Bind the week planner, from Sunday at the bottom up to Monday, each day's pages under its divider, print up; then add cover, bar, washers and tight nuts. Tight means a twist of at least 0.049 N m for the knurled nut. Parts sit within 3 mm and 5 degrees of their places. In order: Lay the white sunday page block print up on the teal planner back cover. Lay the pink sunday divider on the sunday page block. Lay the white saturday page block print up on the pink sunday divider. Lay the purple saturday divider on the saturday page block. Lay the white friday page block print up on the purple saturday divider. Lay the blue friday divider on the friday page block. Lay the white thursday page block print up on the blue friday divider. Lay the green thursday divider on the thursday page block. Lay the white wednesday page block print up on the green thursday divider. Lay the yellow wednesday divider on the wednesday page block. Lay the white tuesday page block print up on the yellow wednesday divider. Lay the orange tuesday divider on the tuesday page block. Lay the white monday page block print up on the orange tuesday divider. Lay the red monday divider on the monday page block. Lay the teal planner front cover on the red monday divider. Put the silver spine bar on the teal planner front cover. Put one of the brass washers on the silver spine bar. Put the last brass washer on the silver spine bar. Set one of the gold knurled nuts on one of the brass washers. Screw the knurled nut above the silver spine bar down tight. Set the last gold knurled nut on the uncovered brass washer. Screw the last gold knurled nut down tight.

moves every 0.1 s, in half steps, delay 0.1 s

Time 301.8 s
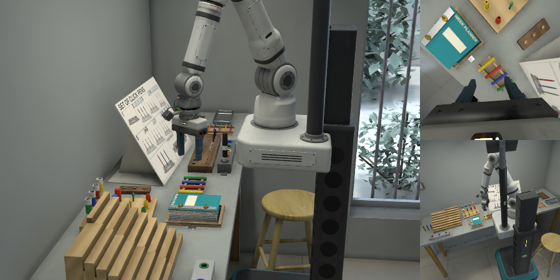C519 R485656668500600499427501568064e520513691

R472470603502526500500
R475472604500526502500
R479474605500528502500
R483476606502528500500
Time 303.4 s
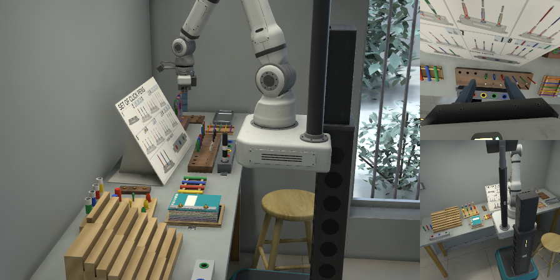C519 R479642760500600499498501600064e528509732

R503500612502518500500
R501500613502516500500
R499500611502512500500
R495502612502510500500
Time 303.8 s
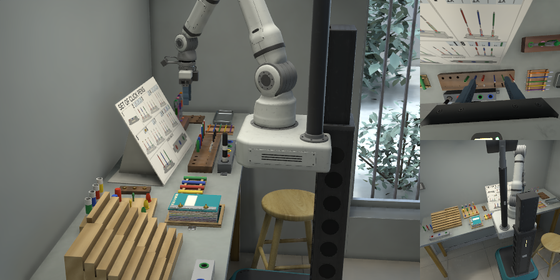C519 R480642784500600499511501599064e525513744

R493502610502510500500
R491500611502508500500
R487500612502504500500
R483502613
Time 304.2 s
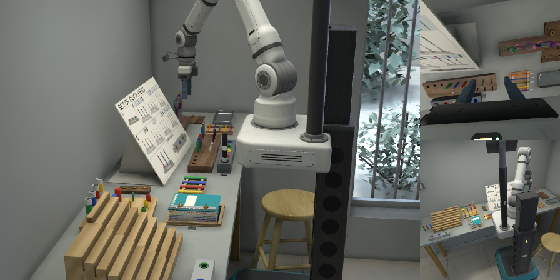C519 R479643808500600499518501598064e522519757

R479502614502502502500
R476500612505502503500
R476500612505500503500
R475502613505498503500
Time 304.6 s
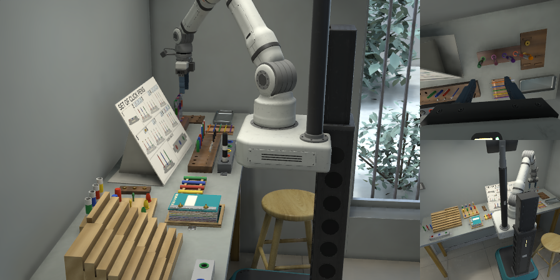C519 R474643832499600500519500598064e519529770

R475502613505498503500
R475502613507498503500
R475502613507498503500
R474514611507498503500
